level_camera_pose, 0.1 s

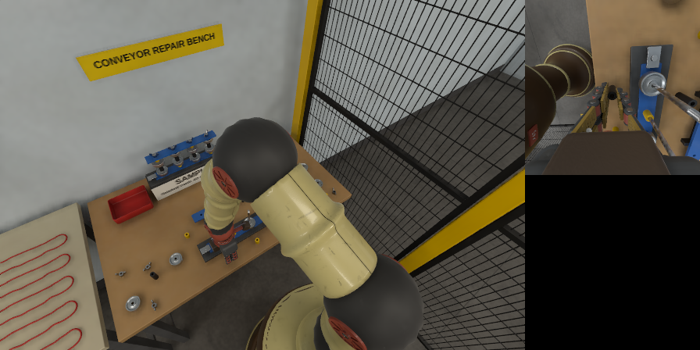R -121 895 321, 0 100 0, -54 1 84, 15. Base. Camera 937, 0 78 62, 100 0 0
R470724330500600500446501584015 B500500500

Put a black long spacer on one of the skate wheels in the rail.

R470715330500600500446501584009
